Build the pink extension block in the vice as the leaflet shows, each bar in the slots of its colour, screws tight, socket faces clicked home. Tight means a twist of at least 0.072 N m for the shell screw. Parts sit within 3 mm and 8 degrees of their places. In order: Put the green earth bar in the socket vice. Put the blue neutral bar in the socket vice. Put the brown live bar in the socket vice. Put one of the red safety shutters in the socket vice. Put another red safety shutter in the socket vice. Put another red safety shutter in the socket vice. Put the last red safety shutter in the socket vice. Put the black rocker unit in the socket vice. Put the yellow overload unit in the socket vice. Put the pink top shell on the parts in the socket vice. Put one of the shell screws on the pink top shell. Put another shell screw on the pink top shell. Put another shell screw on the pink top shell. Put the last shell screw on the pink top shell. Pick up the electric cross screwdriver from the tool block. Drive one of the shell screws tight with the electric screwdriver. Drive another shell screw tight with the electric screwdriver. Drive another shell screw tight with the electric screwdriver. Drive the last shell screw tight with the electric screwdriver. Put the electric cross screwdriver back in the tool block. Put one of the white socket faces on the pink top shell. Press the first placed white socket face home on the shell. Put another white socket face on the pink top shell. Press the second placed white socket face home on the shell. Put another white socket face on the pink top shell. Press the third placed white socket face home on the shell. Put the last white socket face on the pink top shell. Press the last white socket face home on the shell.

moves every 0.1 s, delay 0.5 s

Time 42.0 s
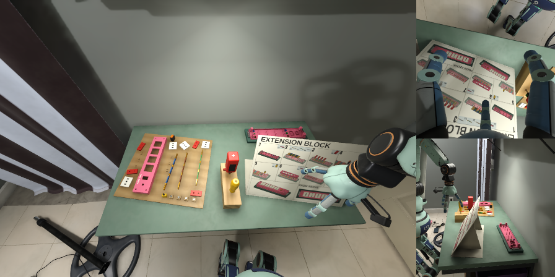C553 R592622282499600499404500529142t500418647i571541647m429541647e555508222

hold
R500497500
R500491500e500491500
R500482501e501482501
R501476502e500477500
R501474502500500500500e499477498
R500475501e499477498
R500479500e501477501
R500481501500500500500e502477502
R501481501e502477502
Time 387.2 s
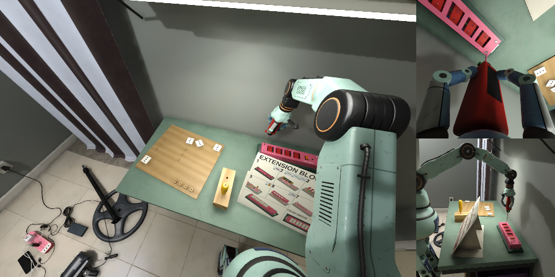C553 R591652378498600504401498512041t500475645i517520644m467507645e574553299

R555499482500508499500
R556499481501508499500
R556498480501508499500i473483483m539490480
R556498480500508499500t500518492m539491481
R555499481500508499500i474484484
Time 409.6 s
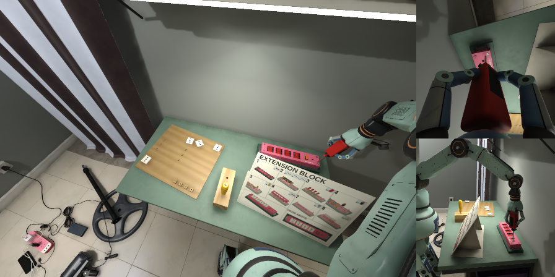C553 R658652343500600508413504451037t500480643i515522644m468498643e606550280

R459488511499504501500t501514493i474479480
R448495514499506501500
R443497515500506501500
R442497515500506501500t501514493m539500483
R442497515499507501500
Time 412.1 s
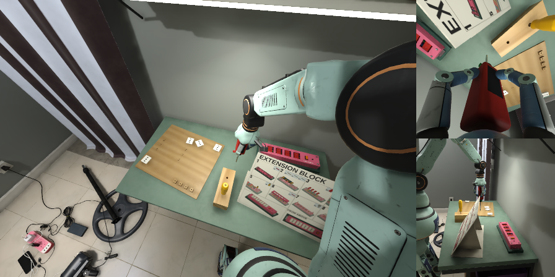C553 R540641337500600503400500499036t500479644i518520644m469501644e551521270

R499508498
R500504500t501513494i468478474m542501480
hold
hold
hold
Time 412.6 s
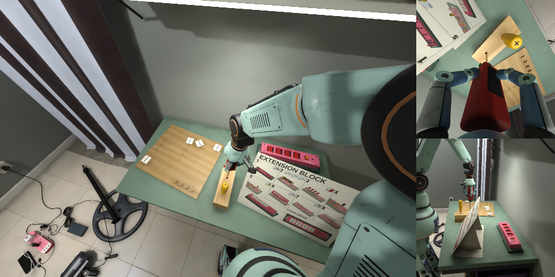C553 R529644320499600502400499507036t500479644i518519644m469501644e548517262

Rt501513494i468478475m543501480
Rt501513494
Rt501513494m543502480
Rt501512494
Rt501512494i469479475
Rt501512494i469479476
Rt501512494i468479475
R500501501501500499500t501512494i466478473
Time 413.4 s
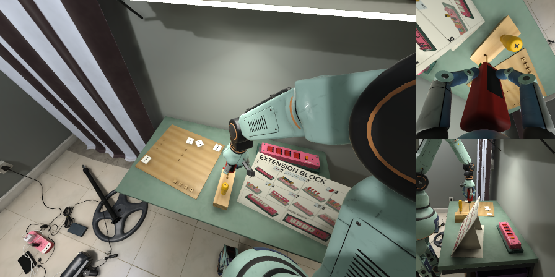C553 R529646319499600502400499507036t500479644i518519644m469501644e547518263

R500503502502500498500t501513494m543500479
R500505501502500498500t501512494i466479473
R500505501t501512494
R500505500t501512494m543501479
R500504500t501512495i466479474
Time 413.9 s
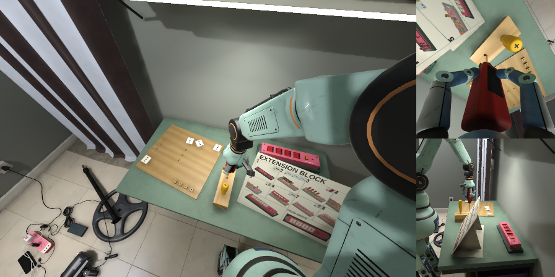C553 R529646320499600502400499507036t500479644i519519644m469502644e547518263

R500503500t501512495
R500503500t501512495
Rt501511494i467480475
Rt501511495i469481477m543501480
Rt501510495m543502480
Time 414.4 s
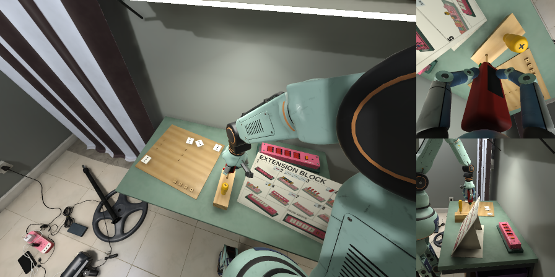C553 R529649320501600504400501507036t500479643i519519644m469502644e546519265

Rt501510495i467480475
Rt501510495i466479473
R500504500t501510496
R500511500t501510496i466480474
R500519500t501510495
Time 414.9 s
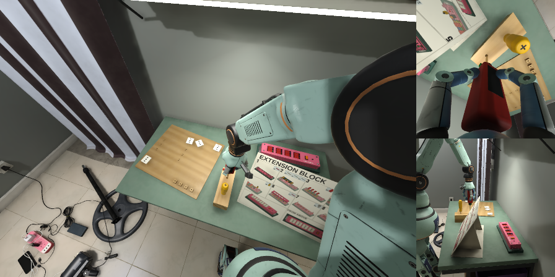C553 R529651320501600504400501507036t500479644i519520644m469502644e546520266

R500529499t500518489i474476481m538493480
R500535499t500520489i472475480m540492479
R500533501t500521488i470474479m540492479
R501514500i469476478
R501507498
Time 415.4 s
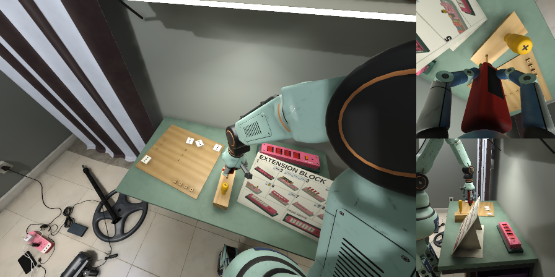C553 R529652321501600505400501507036t500480643i519520643m469502644e545520268

hold
R500503499t500518490i474481484m534492484
Rt500507497i490492496m513497496
Rt500499500i501500500m500501500
Rt500497500i503500500m498502500
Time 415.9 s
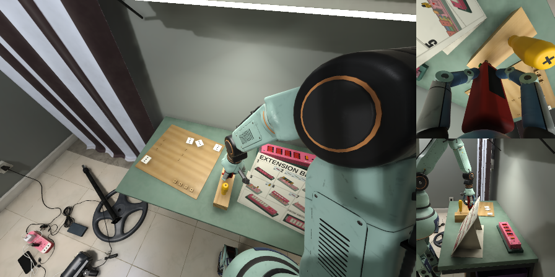C553 R529664320501600504400501507036t500479643i519519643m470501642e543526275

Rt500495500i505501500m498503500
Rt500481502i516505502m490513503
Rt500481502i516503502m490520503
Rt500485502i513502502m492521503
Rt500493501i506499501m500511501
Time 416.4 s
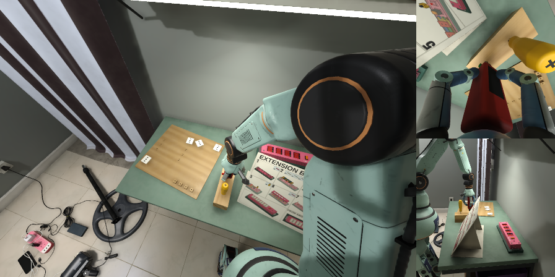C553 R529665320501600504400501507039t500478644i519520644m467500643e543527276

Ri503499501m503503501
hold
Rm503499500
hold
Rm501500500
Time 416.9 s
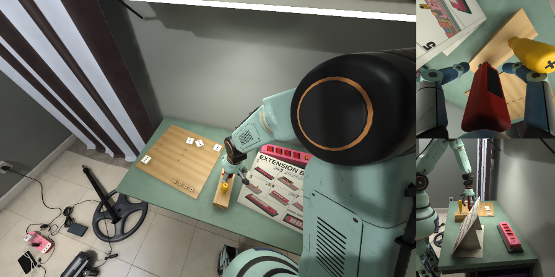C553 R529665320501600504400501507072t500458646i536523646m458521646e543527276

hold
R500499500
R500495500
R500488500
R500477500
R500466500
R500460500
R500461499
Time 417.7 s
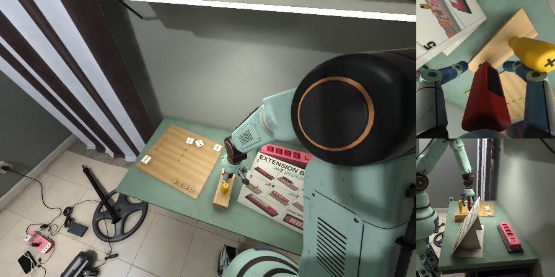C553 R529665320501600504400501507072t500456646i538522647m461522647e543527276

R500467500
R500473500
R500482500
R500489501
R500495501
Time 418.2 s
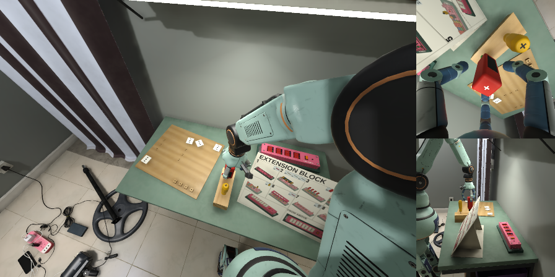C553 R529649320501600504400501507072t500456646i538522647m462522647e546520266

hold
hold
hold
B500503500
B500509500
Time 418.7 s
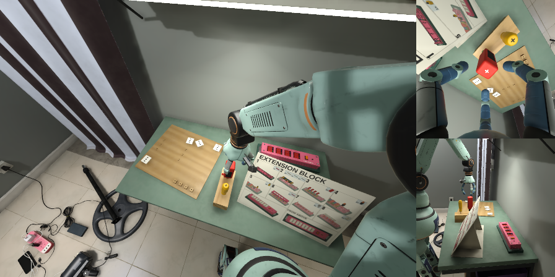C553 R529638320501600504400501507072t500456646i538522647m462522647e548515257

B500517500
B500523499
B500528499
B500531499
B500533500
B500533500
B500532499
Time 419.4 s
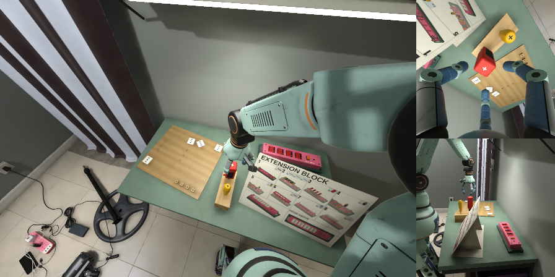C553 R529637320501600504400501507072t500456646i538522647m462522647e547515258

B500529499
B500524499
B500518500
B500511500
hold
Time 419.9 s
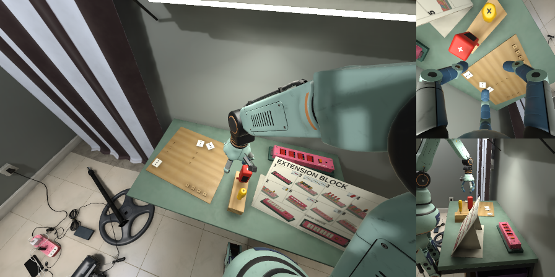C553 R529637320501600504400501507072t500456646i538522647m462522647e548515257

hold
hold
R503500506500501500500 B500501500
R505500515500503500500
R510501528499506500500
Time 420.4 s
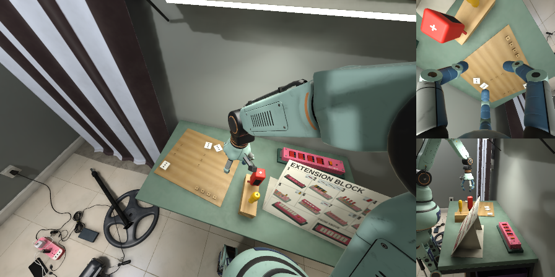C553 R529637320501600504400501507072t500456646i538522647m462522647e549515257

R516502539499509501500
R521505548499511501500
R523509553499513501500t500503500i497498500m504498500
R522514553500513500500t500507499i491495498m509495498
R521520552500513500500t500503500i497498500m503499500
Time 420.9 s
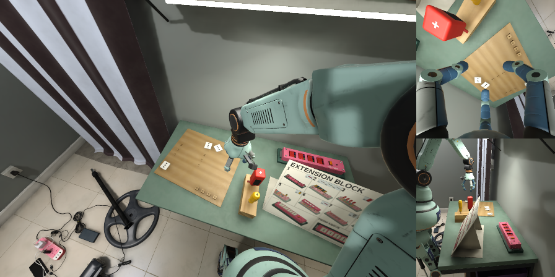C553 R530637323501600504400501509072t500456646i538522647m462522647e548516259

R519529546500512500500t500508499i489494498m511494498
R517539540500510500500t500499501i502501501m498502501
R512549530501507500500
R508554520501505500500t500496501
R504553511501503500500
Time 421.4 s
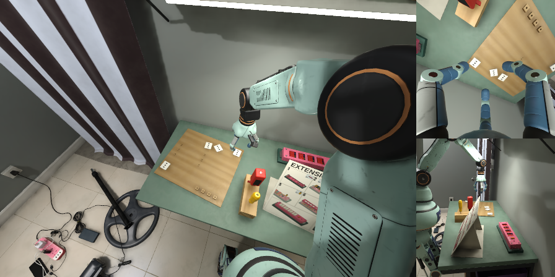C553 R541641349500600501404500529066t500459646i535521646m465520646e551527278

R501549506501502500500
R500541502
R500533501
R500521500
R500512500
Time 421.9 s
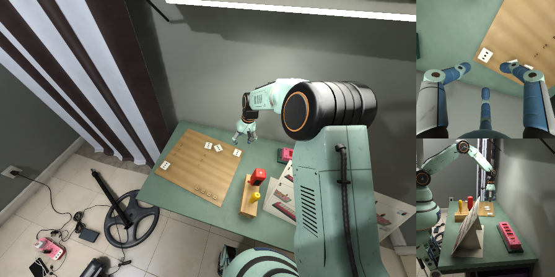C553 R549663367500600499411500545062t500461647i533519647m466520647e553549298

R500505499
hold
R500500500
hold
hold
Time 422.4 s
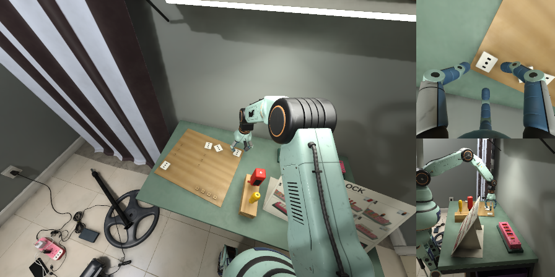C553 R549684369500600500411500546064t500460647i534520647m466520647e553562305

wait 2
R500506500
R500513500
R500519499
R500521499500499500500
R500519500
R500514500
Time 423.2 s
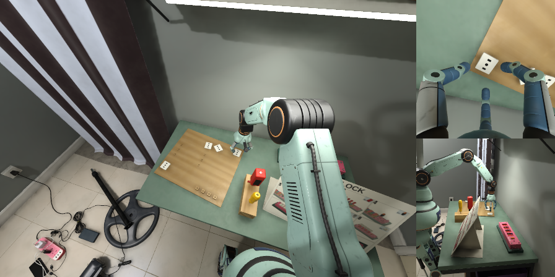C553 R549685369500600500411500546064t500460647i534520647m466520647e553562306

R500510500
R500508500
hold
hold
Rt500505500i496497500m504497500
